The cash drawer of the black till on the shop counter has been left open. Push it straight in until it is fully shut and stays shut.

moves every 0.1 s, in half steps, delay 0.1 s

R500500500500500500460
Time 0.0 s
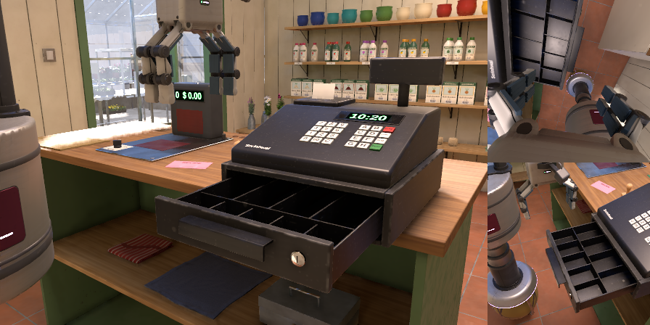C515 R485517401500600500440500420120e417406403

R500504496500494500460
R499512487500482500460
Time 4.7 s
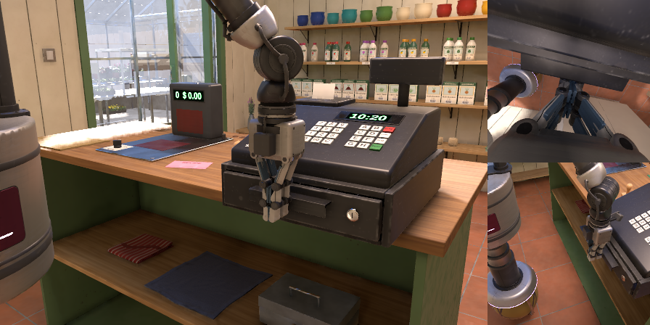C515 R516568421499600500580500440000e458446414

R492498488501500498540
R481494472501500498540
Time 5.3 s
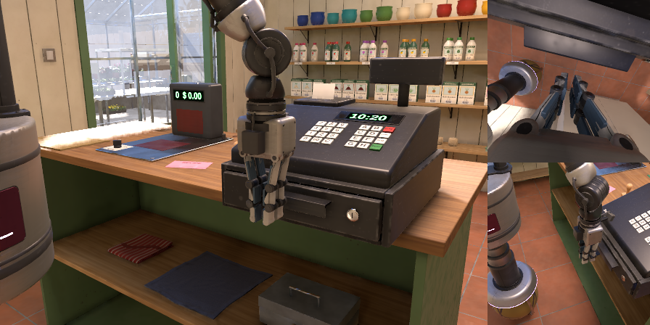C515 R510564413501600500580500440017e455439409

R470436459499500502540
R476438465499500502540
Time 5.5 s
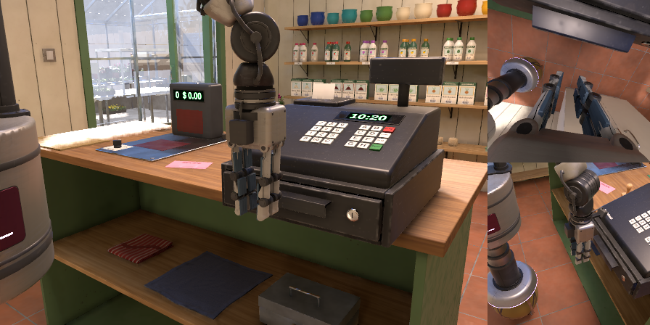C515 R507560409501600500580500440030e451433406

R482446477499500502540
R487460484500500500540
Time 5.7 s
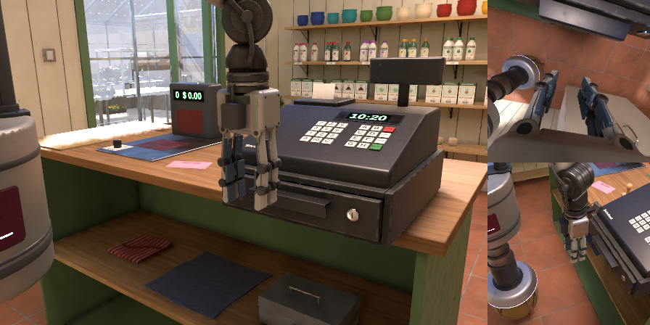C515 R504552404500600500580500440053e447428404

R494478493500500500540
R499492497499500502540
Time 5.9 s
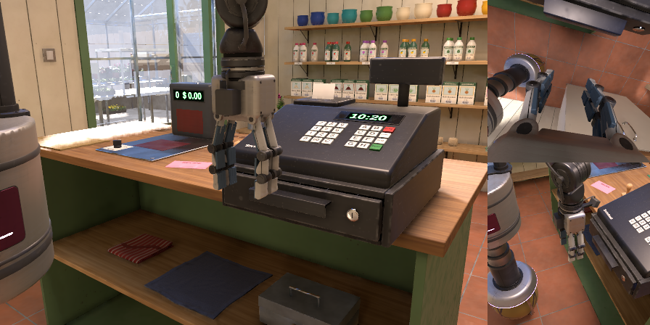C515 R502548403500600500580500440071e444425403

R500500500499500502540
R502502501500500500532
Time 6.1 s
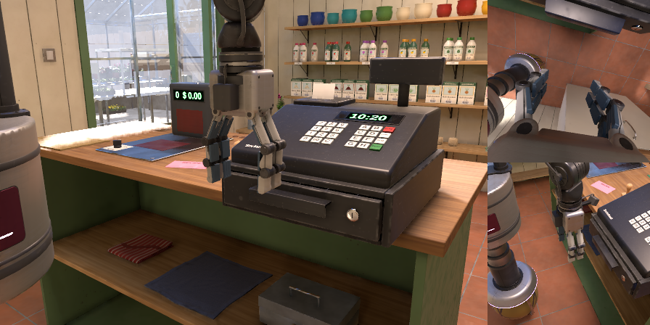C515 R502547402500600500580500440088e444424403

hold
hold
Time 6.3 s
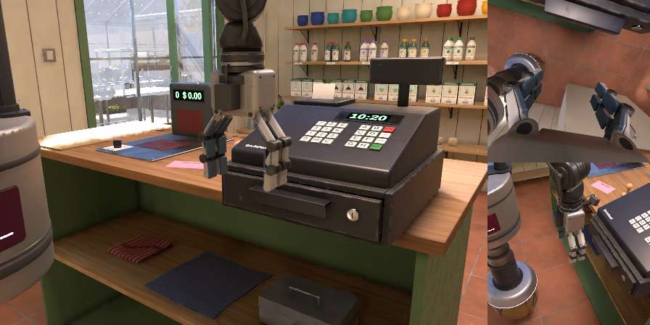C515 R502547402500600500580500440105e444425403

R500500500
hold
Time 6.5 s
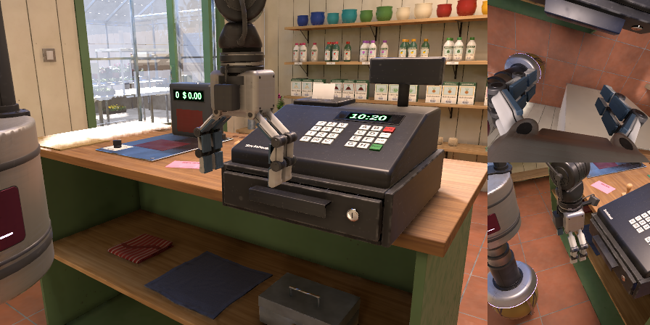C515 R502547402500600500580500440120e444425403

hold
hold
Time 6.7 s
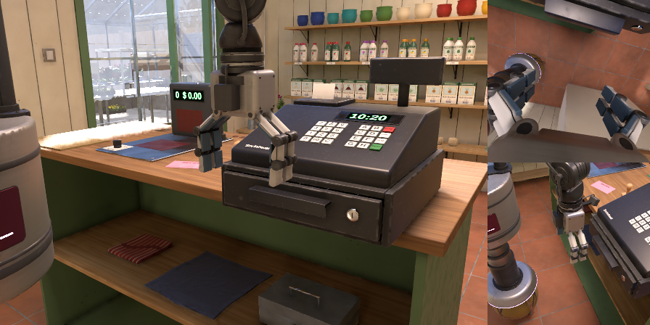C515 R502547402500600500580500440120e444425403

hold
hold
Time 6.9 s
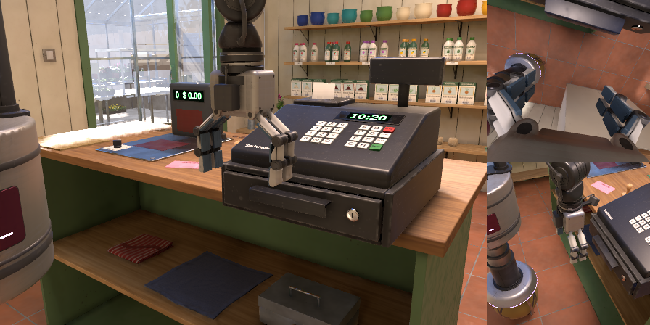C515 R502547402500600500580500440120e444425403

hold
hold
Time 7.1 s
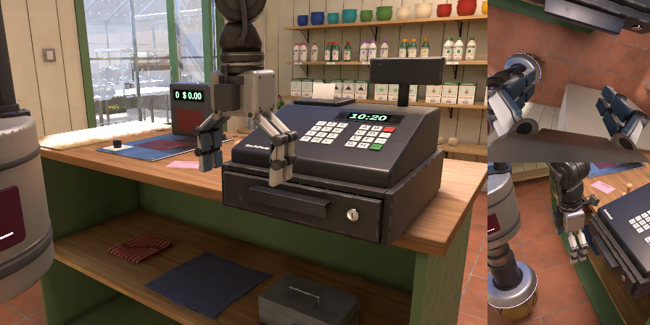C515 R502547402500600500580500440120e444425403

hold
hold
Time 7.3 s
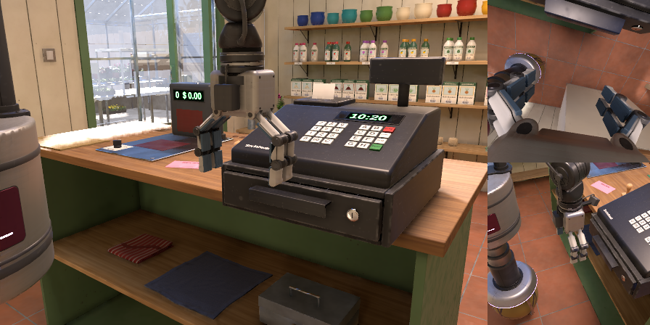C515 R502547402500600500580500440120e444425403

done
